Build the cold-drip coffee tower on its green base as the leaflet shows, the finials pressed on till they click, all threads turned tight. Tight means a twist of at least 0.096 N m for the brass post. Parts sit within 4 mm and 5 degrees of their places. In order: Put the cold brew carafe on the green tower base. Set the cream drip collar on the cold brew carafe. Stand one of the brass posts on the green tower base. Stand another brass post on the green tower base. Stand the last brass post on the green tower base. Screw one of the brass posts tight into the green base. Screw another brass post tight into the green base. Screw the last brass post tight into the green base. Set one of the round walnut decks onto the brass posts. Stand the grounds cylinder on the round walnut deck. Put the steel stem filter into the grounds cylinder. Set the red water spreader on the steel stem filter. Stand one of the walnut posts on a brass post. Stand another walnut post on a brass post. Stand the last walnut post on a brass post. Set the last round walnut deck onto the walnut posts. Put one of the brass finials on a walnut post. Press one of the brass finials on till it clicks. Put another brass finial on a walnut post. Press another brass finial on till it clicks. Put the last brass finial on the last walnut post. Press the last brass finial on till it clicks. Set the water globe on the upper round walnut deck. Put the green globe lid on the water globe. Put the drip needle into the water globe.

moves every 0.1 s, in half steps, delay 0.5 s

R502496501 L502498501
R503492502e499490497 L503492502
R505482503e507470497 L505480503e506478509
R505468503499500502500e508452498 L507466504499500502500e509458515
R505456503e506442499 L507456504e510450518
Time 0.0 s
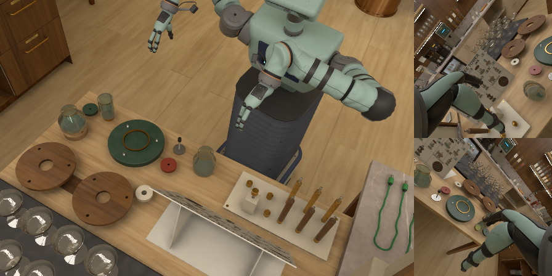C552 R477712518500600500439500421080t513490603i518589604m503590605e509670609 L546700424500600500561500579081t513510603i518411604m503410605e629670415

R505448503e501440498 L505448503e507448519
R503448502e497444498 L503448502e505450518
R502452501e494450498 L502454501e505452515
R502460501e493454500 L501462498499500502500e504458512
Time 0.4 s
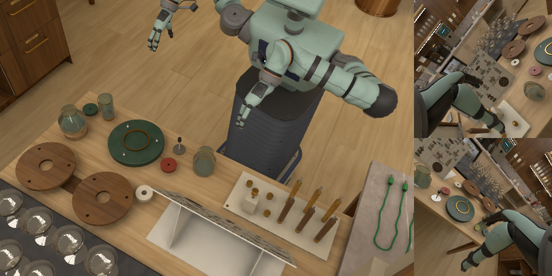C552 R477709519500600500439500421080t513490603i518589604m503590605e510667609 L547697424500600500561500579081t513510603i518411604m503410605e630667416

R502462501e490456501 L503464499e505460510
R503456499499500502500e490456501 L503456499e503456514
R503458499e491458499 L503458499e501458513
R502462501e489462498 L503464502500500500500e501462510
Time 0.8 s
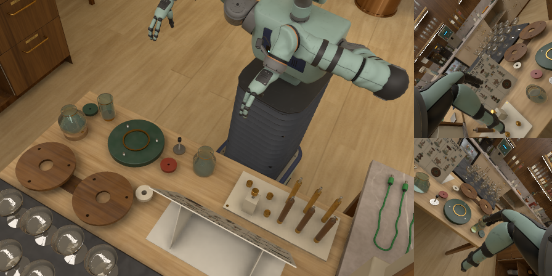C552 R478698519500600500439500421080t513490603i518589604m503590605e512654609 L547686425500600499561501579081t513510603i518411604m503410605e632655420

R502462501e488464500 L503462499e501462510
R503458499e488462500 L501458498e501460510
R503458499500500500500e488462500 L502460501e501460510
R502456501e489464498 L503458499e501458510
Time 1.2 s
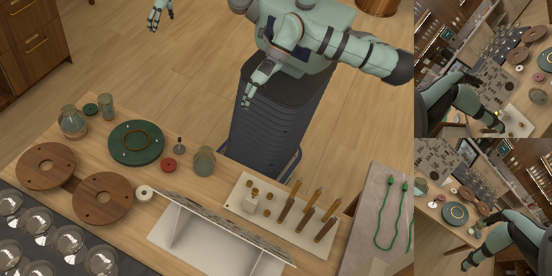C552 R477689519499600500439499421080t513490603i518589604m503590605e511644610 L547677425499600499561501579081t513510603i518411604m503410605e633645423

R503458499e488466500 L503460499e501460510
R503460499500500500500e488466500 L503462499500500500500e500462507
R503464499e489466498 L501464498e500462507
R501472498e488468497 L501472498e500466504
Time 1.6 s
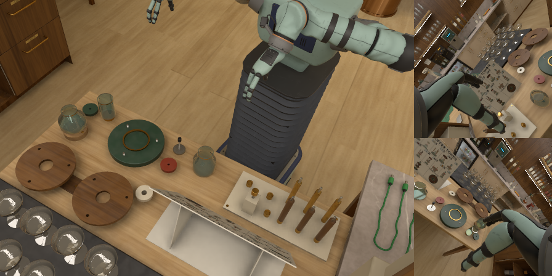C552 R477681519499600500439499421080t513490603i518589604m503590605e509635610 L547669425500600499561501579081t513510603i518411604m503410605e634636426

R503482499e492478497 L503484499e499478502
R502492501500500500500e497490498 L503494499500500500500
Re499500497 L503498499
hold
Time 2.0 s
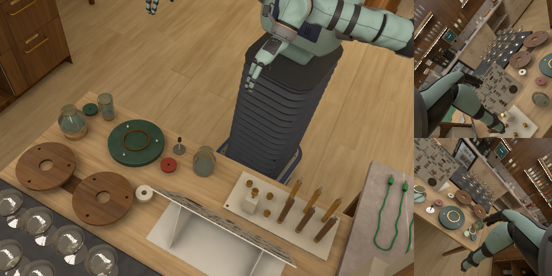C552 R477672519500600500439500421080t513490603i518589604m503590605e507627610 L547660424500600499561501579081t513510603i518411604m503410605e634626428

hold
hold
B501499500
B506495502
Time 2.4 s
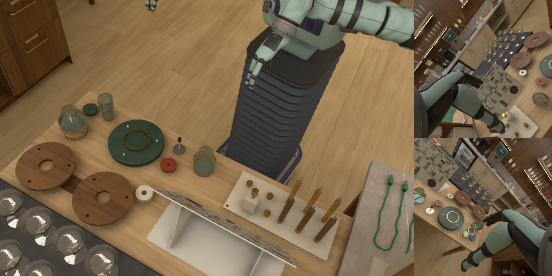C552 R477670519500600500439500421080t513490603i518589604m503590605e506621610 L546658424500600499561500579081t513510603i518411604m503410605e634621429

B514488504
B523481506
L487500499501500498500 B532474508
B539468509
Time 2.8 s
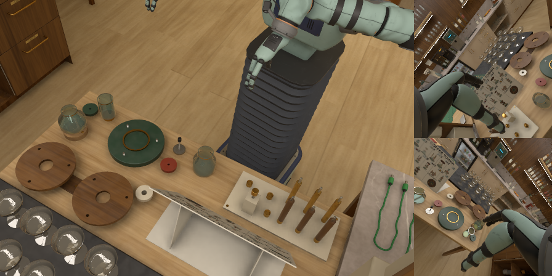C552 R477670518500600500439500421080t513490603i518589604m503590605e506621610 L546658424500600499561500579081t513510603i518411604m503410605e634621429

B543464511
L496498500 B547461512
B549460512
B549460512
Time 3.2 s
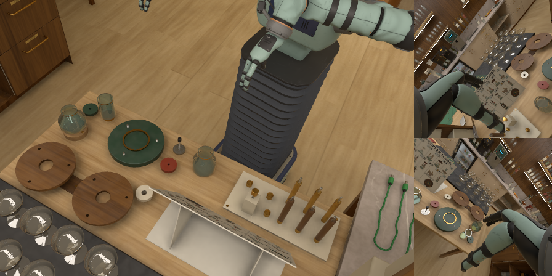C552 R469669515499600500440499420080t513490603i518589604m503590605e498621607 L540658421499600499560501580081t513510603i518411604m503410605e628621427

B547462512
B543465511
B538468510
B531474508
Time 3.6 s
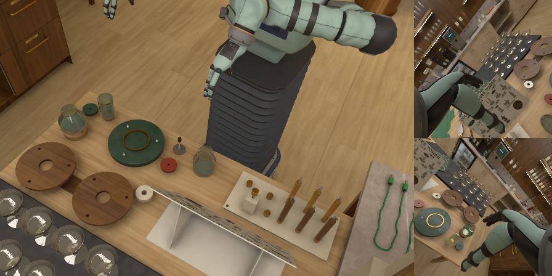C552 R443670503500600500443500418080t513490603i518589604m503590605e471621597 L517658413500600500557500582081t513510603i518411604m503410605e608621422

B523481506
B515488504
B506495501
hold
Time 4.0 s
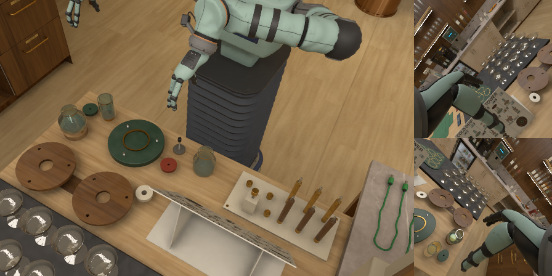C552 R418670491500600500446500416080t513490603i518589604m503590605e444621586 L496658403501600500554500584081t513510603i518411604m503410605e586621416

hold
hold
hold
hold
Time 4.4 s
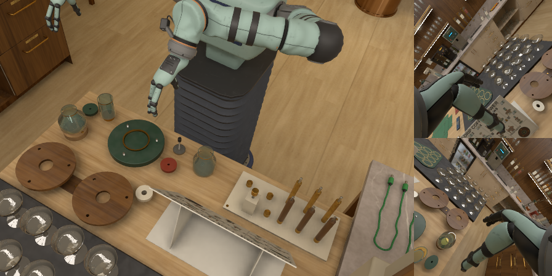C552 R408670486500600500447500415080t513490603i518589604m503590605e430621580 L486658399501600500552500585081t513510603i518411604m503410605e576621413

hold
hold
hold
R491508485500490500500 L517522511t500498501i500502501m500503500
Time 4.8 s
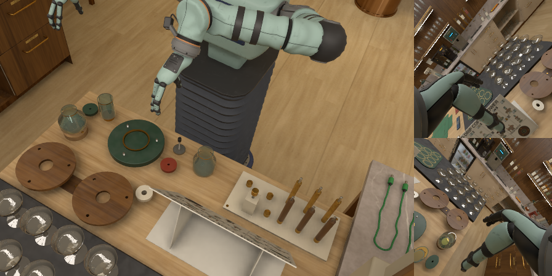C552 R410669486500600500447500415080t513490603i518589604m503590605e429621580 L488658400500600500553500585081t513510603i518411604m503410605e575621413

R470524462500478500500 L523552520t500495501i500505501m500505500
R457534451500470500500 L523572524m500505500
R455540452499466502500 L526582526500498500500t500495500i500505500m500505500
R460540455499466502500 L533586530t500495501i500503501m500501500
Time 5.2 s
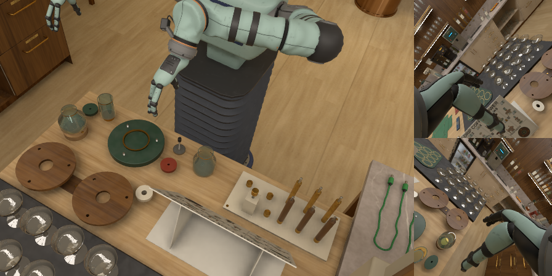C552 R408670486500600500447500415080t513490603i518589604m503590605e429621580 L487658399500600500553500585081t513510603i518411604m503410605e574621413

R469538463499466502500 L538586534t500485502i500509502m500505501
R476538471499466502500 L541584533503498499500t500499500i500501500m500502500
R477536476499466502500 L539584532
R476538482499466502500 L534586532500498500500
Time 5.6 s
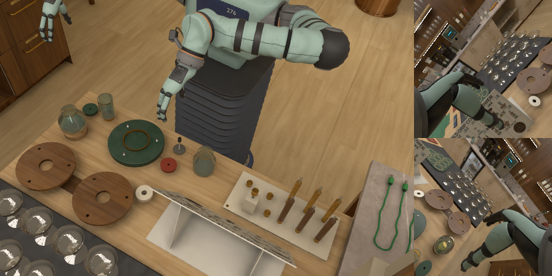C552 R401676478501600500463501407080t513490603i518589604m503590605e416638574 L492671403500600499552501585078t513506604i518416605m503415605e578625411

R477540488501466503500 L530586531
R480540494501466503500 L532586532
R486538500499466502500 L534586532t500501500
R492538509499466502500 L534586532502498501500
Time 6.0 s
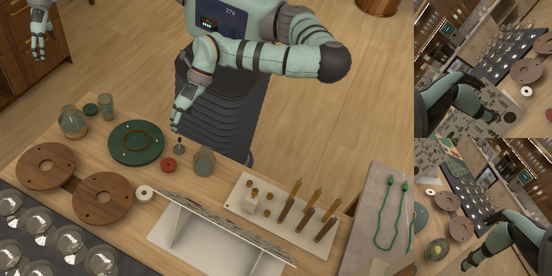C552 R394686470501600500489500401080t513490603i518589604m503590605e408657564 L499691410500600500551500586065t513498605i518422606m504419606e581631408

R496536514499466502500 L536586533
R497538519500466500500 L536586533500498500500
R500538526502468501500 L534586532
R503538533502468501500 L532586528
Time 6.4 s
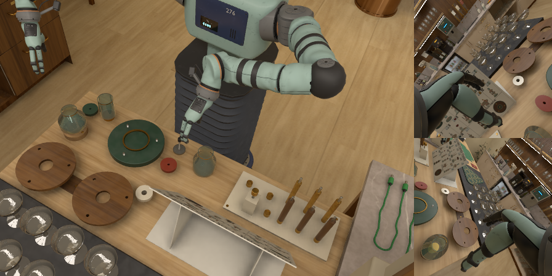C552 R388695467500600500516500401080t513490603i518589604m503590605e407668557 L506711417500600499551501586071t513502604i518419605m504419605e581641405

R506538539500466500500 L530584527500498500500e497570505
R511540545500466500500 L524570522e496558507
R514542549502468501500 L515552514e498544506
R512544541502474501500 L508528505
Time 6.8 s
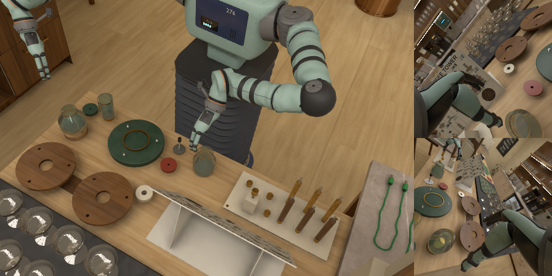C552 R387705471500600500542500409080t513490603i518589604m503590605e407674554 L513731424500600500549500587072t513503604i518419605m504419605e580656403

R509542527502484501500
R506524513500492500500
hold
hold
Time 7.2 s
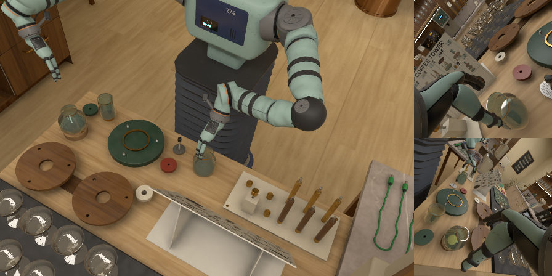C552 R388715480500600499564500423080t513490603i518589604m503590605e408679557 L519749429500600500549500587072t513503604i518419605m504419605e580671404

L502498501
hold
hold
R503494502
